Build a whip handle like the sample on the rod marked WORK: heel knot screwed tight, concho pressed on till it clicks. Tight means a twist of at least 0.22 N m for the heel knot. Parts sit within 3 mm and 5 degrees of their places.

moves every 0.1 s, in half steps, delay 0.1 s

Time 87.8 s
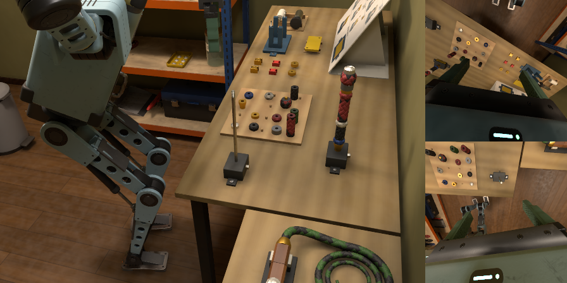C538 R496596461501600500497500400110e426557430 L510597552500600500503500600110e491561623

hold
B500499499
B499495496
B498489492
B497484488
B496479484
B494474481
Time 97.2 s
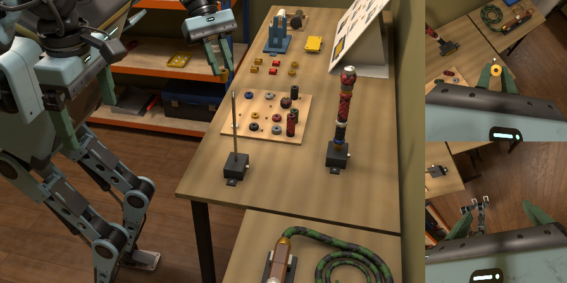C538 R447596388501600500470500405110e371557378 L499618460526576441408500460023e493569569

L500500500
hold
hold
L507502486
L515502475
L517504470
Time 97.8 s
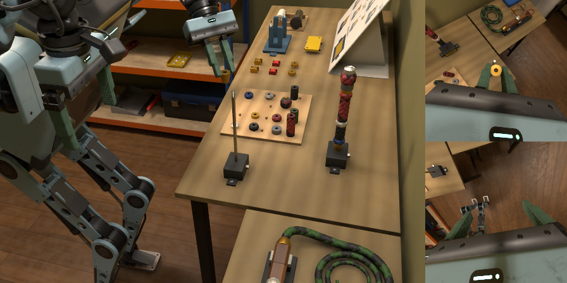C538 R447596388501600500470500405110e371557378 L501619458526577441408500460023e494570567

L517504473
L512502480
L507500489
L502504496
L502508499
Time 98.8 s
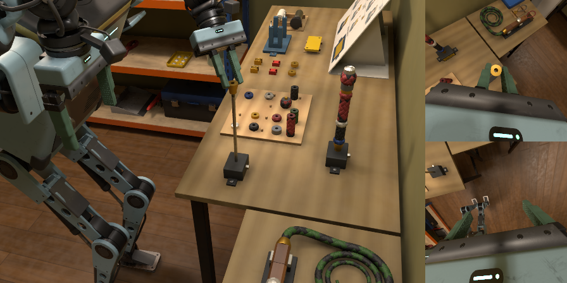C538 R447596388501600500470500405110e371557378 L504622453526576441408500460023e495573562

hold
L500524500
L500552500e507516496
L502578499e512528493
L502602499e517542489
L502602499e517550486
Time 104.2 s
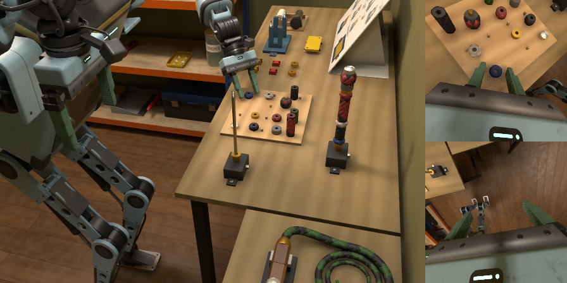C538 R447596388501600500470500405110e371557378 L517681535526576441408500460044e470608630

L500500500500500500460
L500500500500500500471
hold
hold
L500472500
L499446496
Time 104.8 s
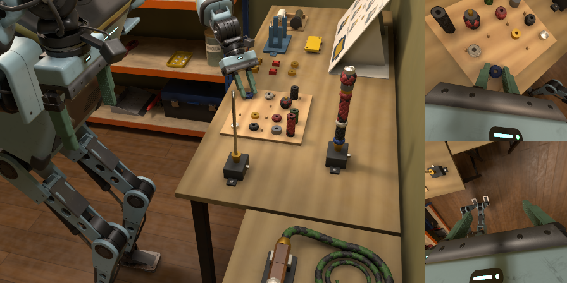C538 R447596388501600500470500405110e371557378 L517679535526576441408500460028e470608631

L494430471
L487428443e529472476
L485428425
L482432419
L480434418
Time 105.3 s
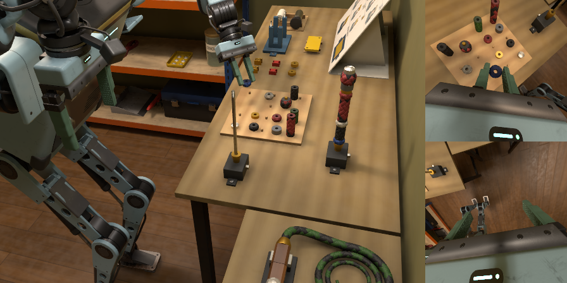C538 R447596388501600500470500405110e371557378 L514660520526577441408500460028e477601624

L481434420e547458443
L484434420e544454438
L482434419e541450433
L481436420
L482434419
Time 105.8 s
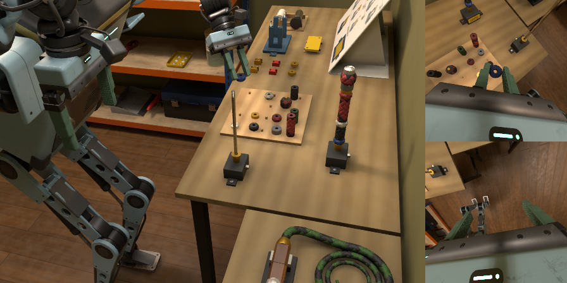C538 R447596388501600500470500405110e371557378 L509643499526577441408500460028e488589607

L482434419
L481436420
L481434420e513450422
L481436420e508450421
L481446417e505458418
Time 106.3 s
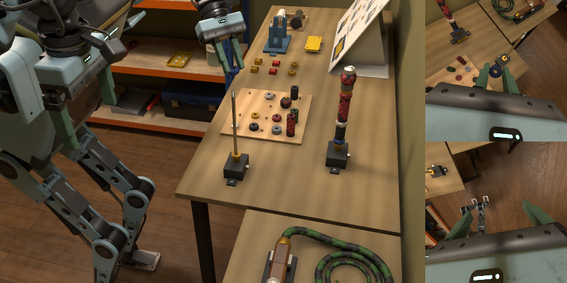C538 R447595388501600500470500405110e371557378 L504625477526577441408500460028e493576586

L481458417e504468417
L486474429e501478429
L489492449
L494506471
L498510488
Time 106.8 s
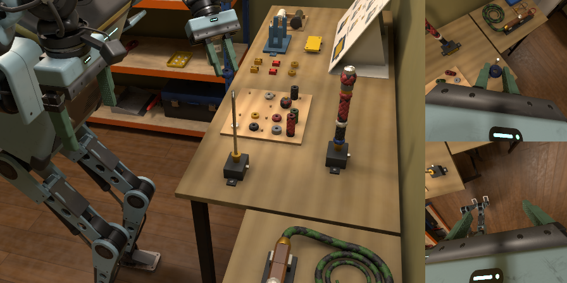C538 R447596388501600500470500405110e371557378 L501619460526577441408500460028e494571569

L502510499
L500506500
L500504497
hold
hold
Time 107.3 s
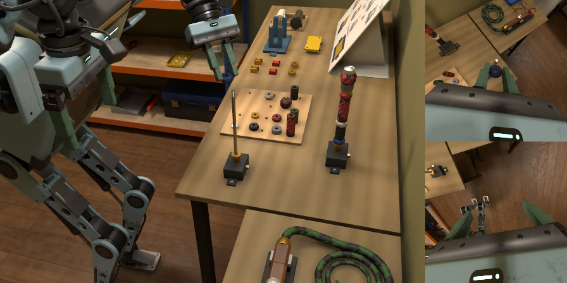C538 R447596388501600500470500405110e371557378 L501621459526577441408500460028e494572568

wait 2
L504502489
L509502477
L513504471
L514502473
L508502481
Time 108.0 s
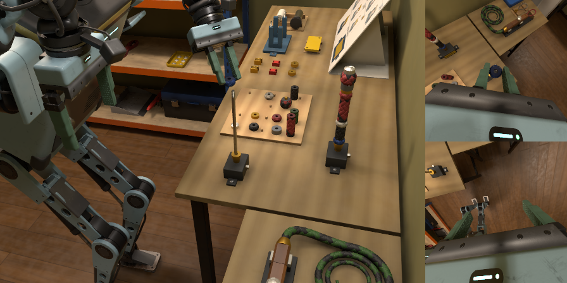C538 R447596388501600500470500405110e371557378 L503622455526577441408500460028e495573563

L504502489
L502504496
L502508499
L500512500
L500514500
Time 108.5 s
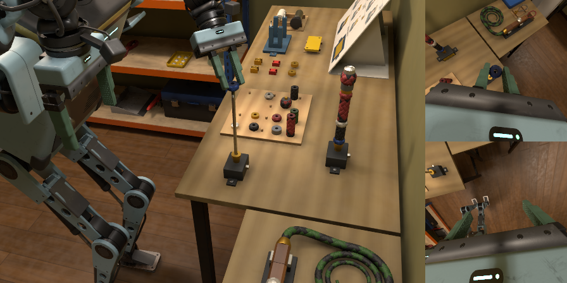C538 R447596388501600500470500405110e371557378 L504623453526577441408500460028e495574562

hold
L500504500
hold
hold
L500528500
L500560500e509522495
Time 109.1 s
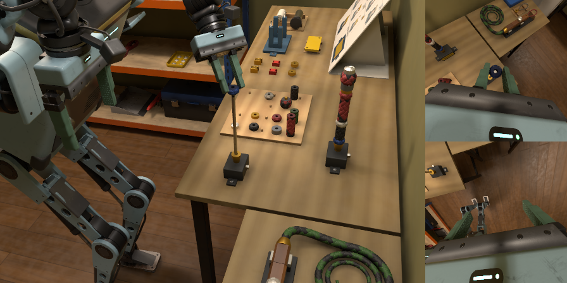C538 R447596388501600500470500405110e371557378 L504625452526576441408500460028e496576561

L503590500e514536491
L502604499e517548489
L500610500e517556486
L500610500e516562484
L502604499e515566487
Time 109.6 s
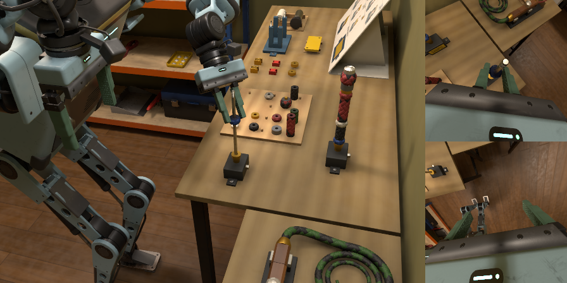C538 R447595388501600500470500405110e371557378 L504651453526577441408500460028e500589558

L502594499e510562487
L501570502e506550492
L500542500
L501522502
hold
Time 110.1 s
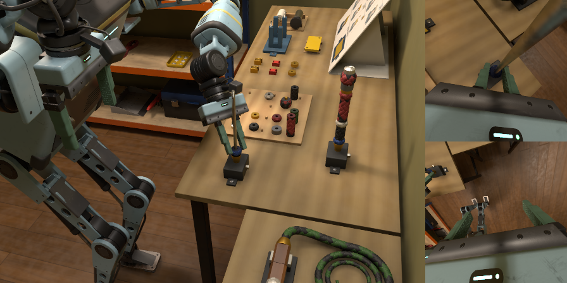C538 R447595388501600500470500405110e371557378 L504670453526576441408500460028e502600556

hold
hold
L501506502501500502512
hold
L502502499
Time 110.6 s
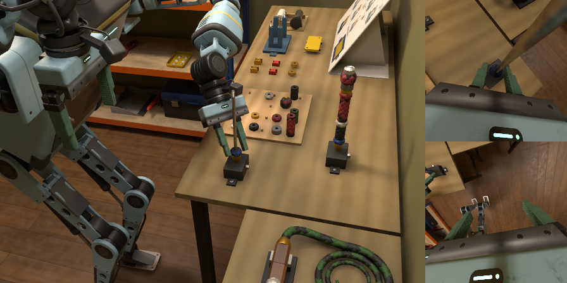C538 R447596388501600500470500405110e371557378 L504671453526577441408500460040e502600556

hold
L496486511
L491464530
L502458556e499466558
L526468579500502500500e495466582
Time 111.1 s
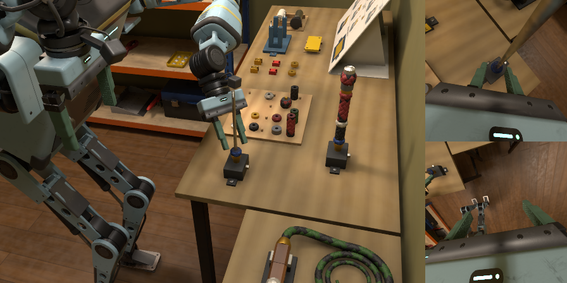C538 R447596388501600500470500405110e371557378 L503665459526577441408500460040e502596563

Re498498501 L549484592500504500500e489474597
L562494594500504500500e485482598
L563502593e481490588
Re502504499 L565500592500504500500e476486582
L566504593e474490576
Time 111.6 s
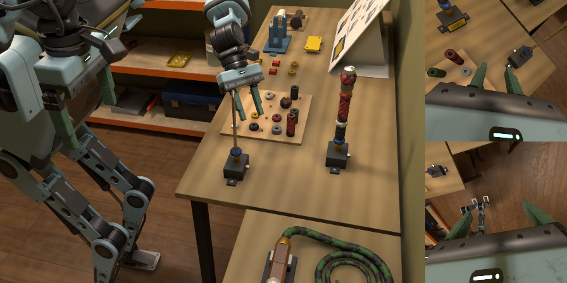C538 R447595388501600500470500405110e371556378 L519663484524576440407500463040e497591588

L563504593502504499500e473496568
L568498592
L565504592501504502500
L566502593
L565502594500504500500
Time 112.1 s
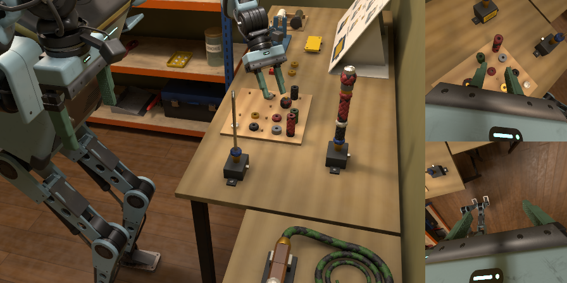C538 R447596388501600500470500405110e371557378 L537663509522577440406499465040e490595606

L565504594502504499500
L564506590502504499500
L551516572
L529532541500502500500
L511532517
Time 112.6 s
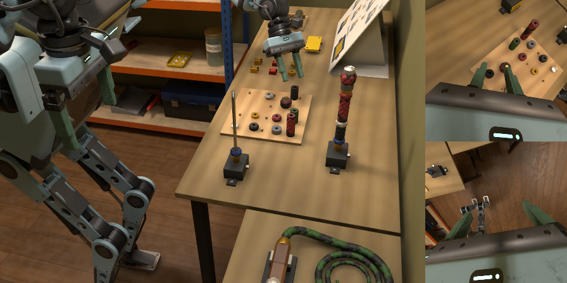C538 R447596388501600500470500405110e371557378 L550666529521577439405500468040e486602614

L504518505
hold
hold
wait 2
L503520500e505502493
L503540500e505512493
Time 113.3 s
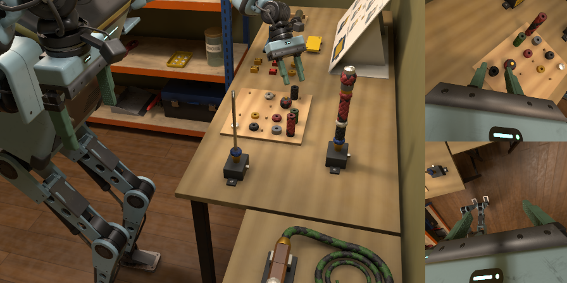C538 R447596388501600500470500405110e371557378 L551670530520577439405500468040e486605614

L501544502e506516492
L500538500
L502518499
hold
hold
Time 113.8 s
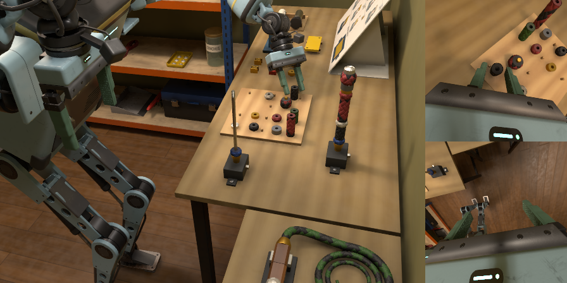C538 R447595388501600500470500405110e371557378 L552678530520577439405500468040e487608612

hold
hold
L500500500500500500460
hold
hold
hold
